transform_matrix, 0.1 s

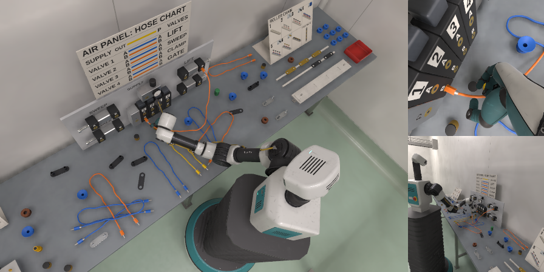R 595 -376 938, 65 13 -75, -46 -72 -52, 11, tips 18 29 107, 18 65 108, 6 43 74, -10 41 67, -21 39 60. Base. Camera 334 286 2301, -1 -44 -90, -97 -21 11
matrix: 0.607 -0.458 0.649 0.595 -0.680 -0.722 0.126 -0.376 0.411 -0.518 -0.750 0.938; gripper: 0.011; thumb: 0.018 0.029 0.107; index: 0.018 0.065 0.108; middle: 0.006 0.043 0.074; ring: -0.010 0.041 0.067; little: -0.021 0.039 0.060
base: 0.000 0.000 0.000

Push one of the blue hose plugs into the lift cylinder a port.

matrix: 0.746 -0.235 0.623 0.584 -0.508 -0.806 0.305 -0.371 0.430 -0.544 -0.721 0.948; index: 0.017 0.065 0.108; ring: -0.010 0.041 0.066
